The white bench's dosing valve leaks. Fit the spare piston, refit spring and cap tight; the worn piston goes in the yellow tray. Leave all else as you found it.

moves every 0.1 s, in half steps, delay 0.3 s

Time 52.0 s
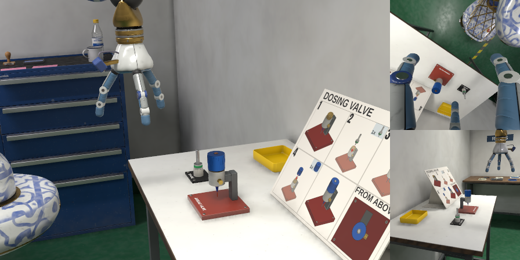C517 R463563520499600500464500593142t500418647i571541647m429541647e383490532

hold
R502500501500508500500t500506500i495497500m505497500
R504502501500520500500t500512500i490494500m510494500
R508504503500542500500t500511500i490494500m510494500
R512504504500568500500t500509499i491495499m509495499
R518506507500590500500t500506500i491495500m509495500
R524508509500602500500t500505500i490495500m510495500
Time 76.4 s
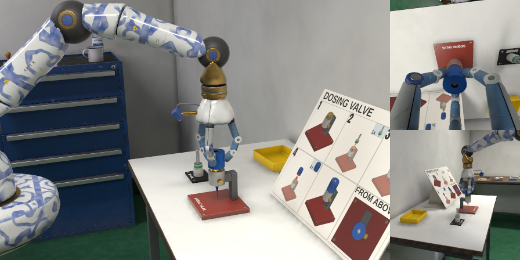C517 R507598538499600500523500597035t500475646i521513646m478514646e429515541

R500496500500384500500t500525488i471480480m531481480
R500496500500384500500e501500483
R500496500500384500500
R500496500500392500500
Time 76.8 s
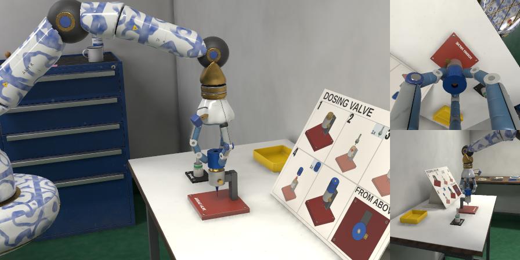C517 R507598538499600500439499579035t500475646i521513646m478514646e429514535

R500496500500432500500
hold
hold
hold
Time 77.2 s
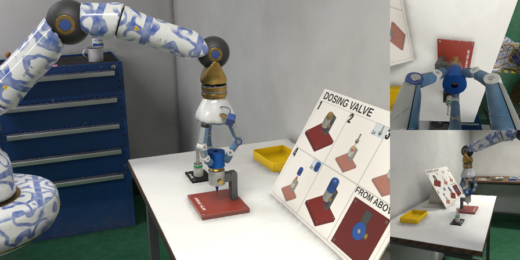C517 R507598537499600500401499511035t500474646i521512646m478513646e429514531

Rt500514495i484489492m516489492
R500498500500502500500t500499500i499500500m501500500
R500498500500508500500i501500500m499500500
R500498500500520500500t500499500i501501500m499501500
R500498500500556500500t500499500i501501500m499500500
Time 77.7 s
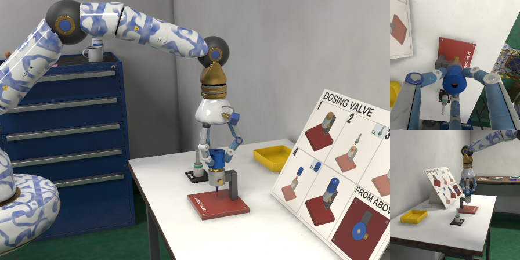C517 R507598538499600500400499507036t500474646i522512646m478514646e429514531

R498500499500592500500t500498499i501501499m498500499
R500500500500610500500t500495500i504503500m496501500
R500500500500612500500m495502500
R499500502500612500500m497501500
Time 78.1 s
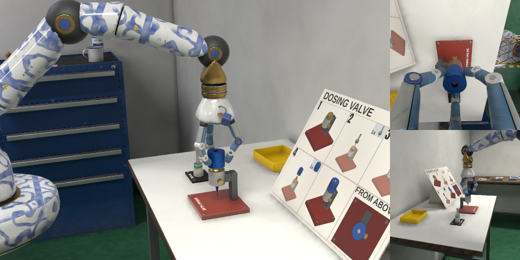C517 R507598537499600500407499537041t500471646i524514647m476515646e429514532

R499500502500614500500i502501500e499502530
R500500500500614500500
R500500500500612500500
R500500500499612502500
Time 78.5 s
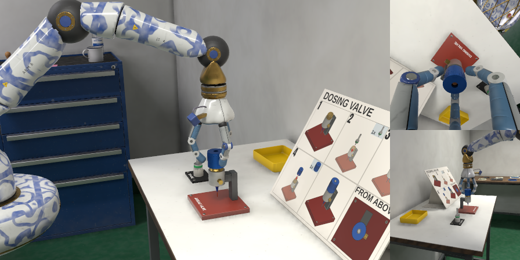C517 R507598538499600500456499590049t500467646i527516647m472517646e429514536

R500500500499612502500
R500500500500612500500
R498500499500612500500
R498500499500614500500
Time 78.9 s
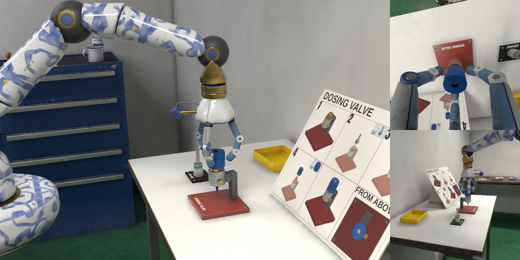C517 R507598538499600500541500591050t500467646i528516647m471516646e429515542

R500500500500614500500e502510527
R500500500500614500500
R500500500499612502500
R500498500499612502500
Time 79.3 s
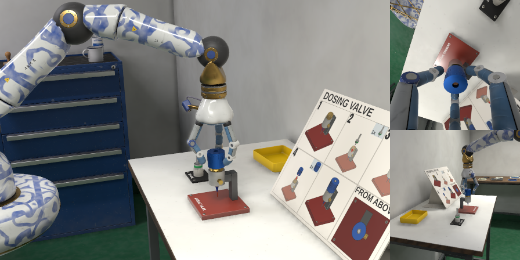C517 R507598537499600501598501518050t500467646i528516647m471516646e429516546

R500500500498612499500
R500500500498612499500
R500500500500612500500e504514527
R500500500500612500500
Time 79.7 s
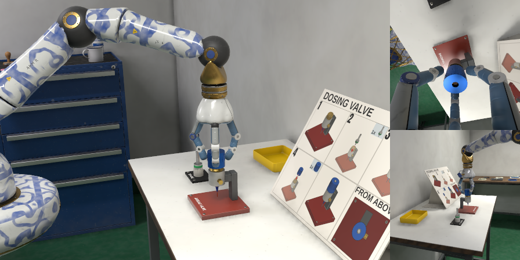C517 R507598537499600500577501437050t500467646i528516647m471516646e429519551

R500500500500614500500
R498500499500614500500
R500500500500612500500
R500500500499612502500
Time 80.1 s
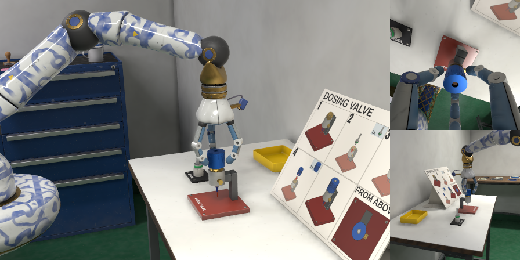C517 R507598538499600501503501400050t500467646i528516647m471516646e430521557

R500500500499612502500e504522524
R500500500498612499500
R500500500498612499500
R500500500500614500500
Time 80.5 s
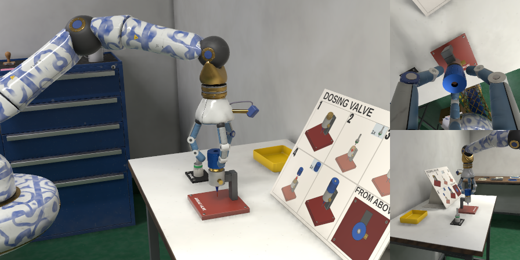C517 R507598537499600501426500433050t500467646i528516647m471516646e431524561

R500500500500606500500
R500500500500564500500e504516511
R500498500500522500500
hold
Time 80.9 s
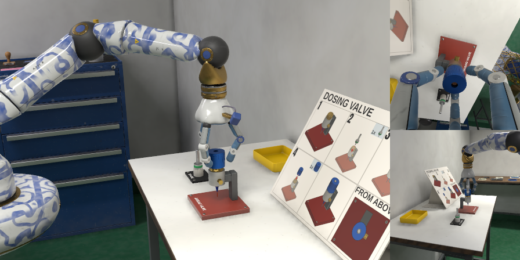C517 R507598537499600501401499512050t500467646i529516647m471516646e431528565

hold
Rt500502500i497499500m501499500
R500500500500498500500t500504500i496497500m503498500
Rt500504500i496497500
R498500499500496500500t500504500i496497500m503498500
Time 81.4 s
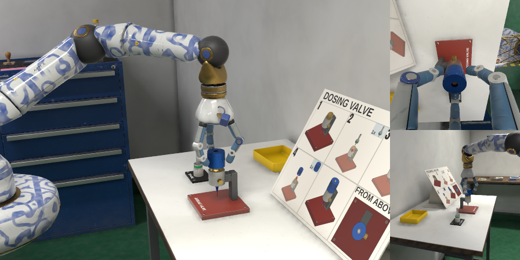C517 R507598537500600501405499531050t500467646i528516647m471516646e432530567

Rt500504500i495498500m503498500
R500498500500496500500t500499500i495498500m503498501
R500500500500490500500t500499500i499500500m503498501
R500500500500482500500t500506498i493496497m505497498
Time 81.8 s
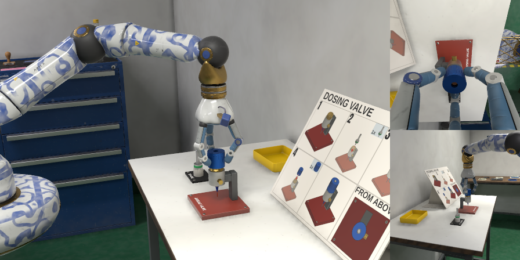C517 R507598537500600501404499529041t500471646i524513647m475514646e432530567

R500500500500464500500t500517494i480488490m518490491
R500500500500442500500t500525489i470482481m529485482
R500498500500416500500t500520492i474484485m524488487
R500498500500394500500t500518493i477485487m522489489
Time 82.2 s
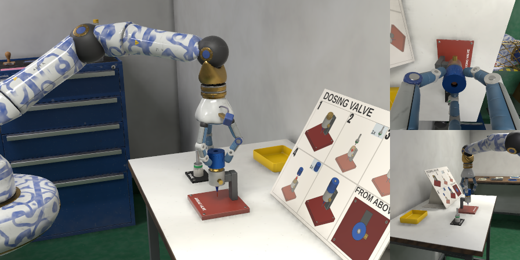C517 R507598537499600500402499518038t500472646i522514647m476512647e432530566

R500498500502386501500t500521491i474483484m525488486e497484482
R500498500502384501500t500523489i471481481m528486484
R499498502500384500500t500526487i469480478m531484481
R497498500500384500500
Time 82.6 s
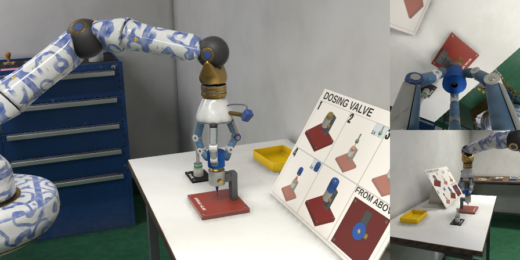C517 R507598537499600500413500451035t500474646i521514646m477512646e431527563

R497498500500384500500
R498498499502384501500e498488480
R497498500502384501500
R497498500502384501500
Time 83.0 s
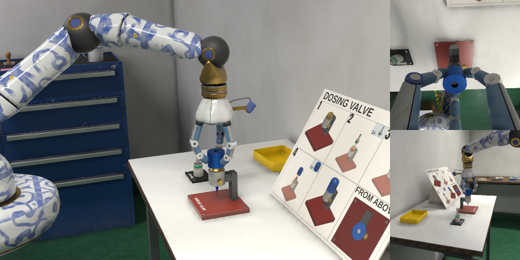C517 R507598537499600500482500402035t500474646i521514646m478512646e430523559

R497498500502384501500
R498498499500384500500
R498498499500384500500
R497498500502384501500
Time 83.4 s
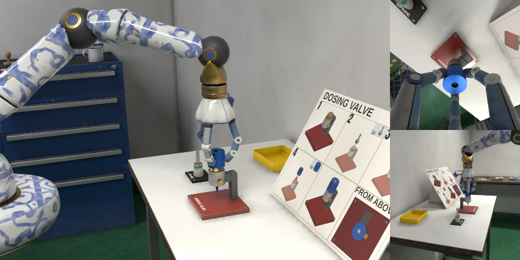C517 R507598537499600500565501424035t500474646i521514646m478512646e430520554

R498496499502386501500e499492482
R498496499500384500500
R498498499500384500500t500525488i469478478m530485482
R498498499500384500500
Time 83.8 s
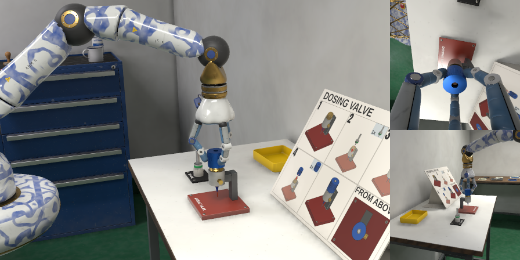C517 R507598538499600501600501502035t500474646i521514646m478512646e429517548

R498496499500384500500
R498496499500384500500
R498496499500384500500
R498494499500384500500
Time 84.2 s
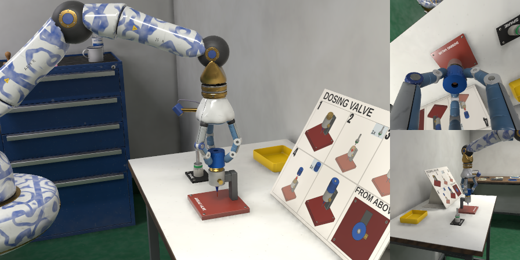C517 R507598538499600500562500579035t500474646i521514646m478513646e429515544

R498494499500386500500
R498492499500384500500e498498483
R498492499500384500500e498498483
R498492499500384500500e499498479
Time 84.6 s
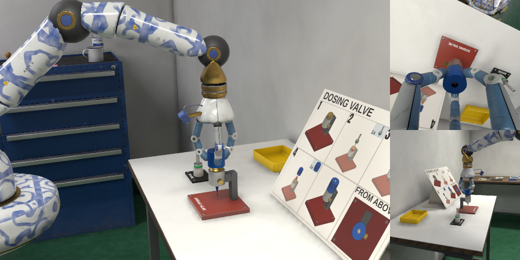C517 R507598538499600500479500598035t500474646i521514646m478513646e429514538

R498492499501384498500e499498479
R498496499502392501500
R500500500500432500500
hold
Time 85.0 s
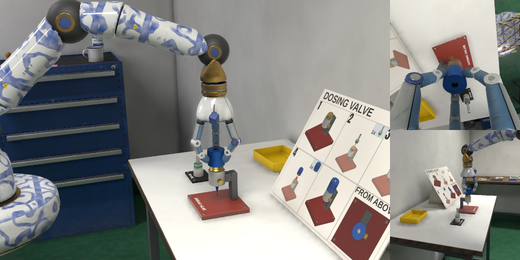C517 R507596537499600500411499545035t500474646i521513646m478513646e429514534

R499498502500498500500t500523489i471481481m527486485
R500500500t500518493i477484487m521490490
R500498500i476484486
R498488499
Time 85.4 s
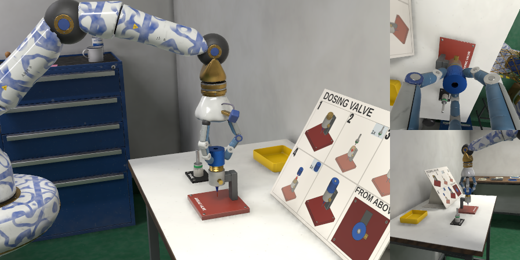C517 R507596538499600500400499506035t500474646i521513646m478513646e429514531

R500474500t500518492
R501456498
R499442494500502500500
R499448479500514500500t500520491i475484485m522489489
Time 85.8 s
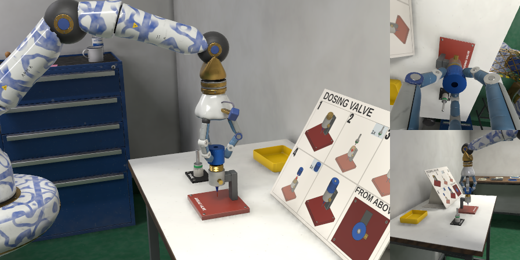C517 R507595537499600500400499506035t500474646i522513647m478513646e428514531

R501466460500532500500t500522489i472482481m525487486
R504484434500560500500t500525488i469480479m528485484
R502498417500584500500t500526487i468480477m529484482
R502514417500598500500
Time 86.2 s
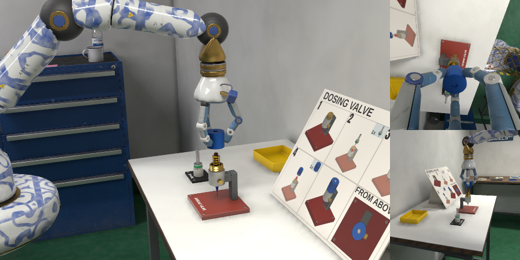C517 R507584534500600500401500514035t500474646i522513646m478513646e427512530

R503530426500604500500
R503558441500604500500
R501582457499604502500
R500596474499600502500
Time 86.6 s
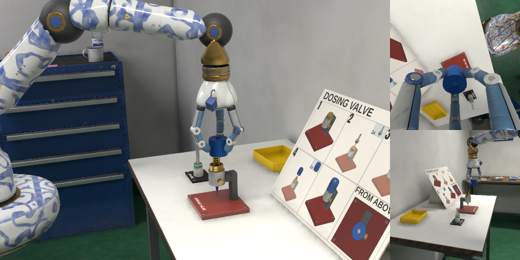C517 R508585517499600500430499571035t500474646i521514646m478513646e428513526

R500604487498594499500e526528518
R499598494498570499500e526528518
R498582499498544499500
R498564499500522500500
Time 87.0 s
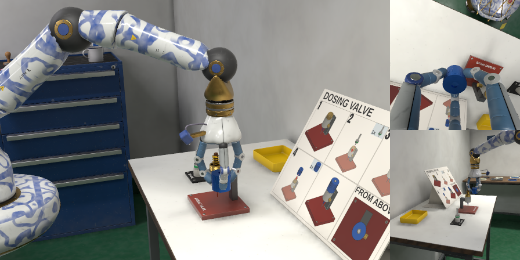C517 R508604509499600501500499600035t500474646i521514646m478513646e432518525

R500548500
R500530500t500523488i471481480m526487485
R500516500t500518492i477484486m520490490
R499506502
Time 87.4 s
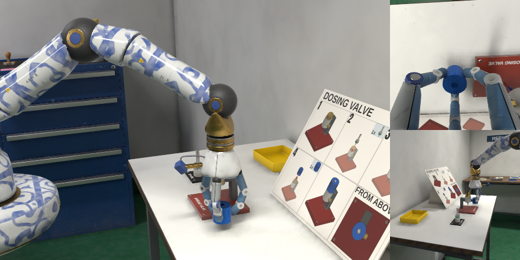C517 R508620509499600500529500596035t500474646i521514646m478513646e437524528

R500502500i476484486
R500500500
hold
hold
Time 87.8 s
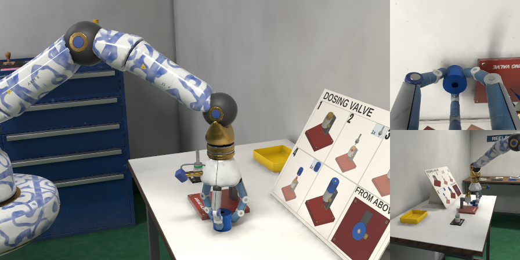C517 R508624509499600501529500596035t500474646i521514646m478513646e438526528

R500500500500502500500t500509497i487491494m511495496
Rt500501500i499500500m501500500
Rt500499500i501500500m499500500
R500500500500498500500t500499500i501501500m499501500
Rt500498500i501500500m499501500
R500496500t500498500i502501500m498501500
R500486500t500494500i506503500m495503500
